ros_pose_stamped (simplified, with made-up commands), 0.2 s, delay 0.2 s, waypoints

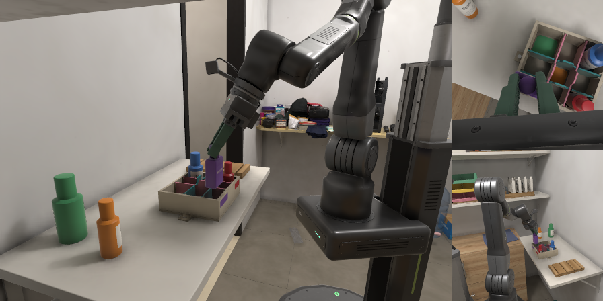R 481 168 149, 50 -1 -86, -1 -100 0, 19. Camera 518 708 284, -11 -96 -25, -99 11 0
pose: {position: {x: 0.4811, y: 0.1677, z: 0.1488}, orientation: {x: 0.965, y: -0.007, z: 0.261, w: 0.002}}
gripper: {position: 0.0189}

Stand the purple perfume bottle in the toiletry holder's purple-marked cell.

pose: {position: {x: 0.4814, y: 0.1677, z: 0.1111}, orientation: {x: 0.966, y: -0.007, z: 0.259, w: 0.002}}
gripper: {position: 0.0004}
